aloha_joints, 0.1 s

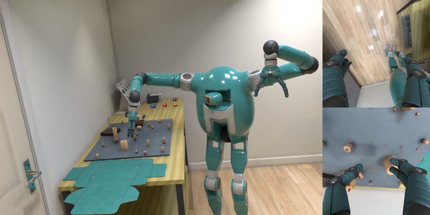R joints 76 94 -73 103 84 -77 -2, 451 -486 947, 12 -22 -97, 85 53 -1, 62, tips 0 -40 145, 12 39 147, -12 39 147. L joints 95 92 -50 107 -65 113 -45, 368 348 1177, 0 0 -100, 0 -100 0, 126, tips 0 75 145, 12 -74 147, -12 -74 147. Torso joints 475. Base. Camera 1920 511 1560, -86 -44 -26, -43 90 -11
[1.665, 1.613, -0.880, 1.872, -1.130, 1.965, -0.789, 1.00, 0.000, 0.075, 0.145, 0.012, -0.074, 0.147, -0.012, -0.074, 0.147, 1.322, 1.636, -1.275, 1.791, 1.459, -1.337, -0.041, 0.49, 0.000, -0.040, 0.145, 0.012, 0.039, 0.147, -0.012, 0.039, 0.147, 0.475, 0.000, 0.000, 0.000]

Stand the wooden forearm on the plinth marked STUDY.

[1.665, 1.612, -0.880, 1.870, -1.131, 1.965, -0.790, 1.00, 0.000, 0.075, 0.145, 0.012, -0.074, 0.147, -0.012, -0.074, 0.147, 1.333, 1.611, -1.270, 1.751, 1.461, -1.352, -0.059, 0.49, 0.000, -0.040, 0.145, 0.012, 0.038, 0.146, -0.012, 0.038, 0.146, 0.475, 0.000, 0.000, 0.000]
